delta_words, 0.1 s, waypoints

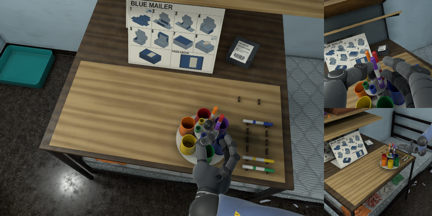R 170 744 255, 31 24 92, 87 31 -37, 18, tips 0 -21 177, 15 19 178, -15 19 178. Base. Camera 1797, -1 90 44, 100 1 0

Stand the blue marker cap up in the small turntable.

R right 28 up 12 away 18 tipnear 3 cw 3 tipleft 6 close 1t500501500i500499500m500499500 B500500500
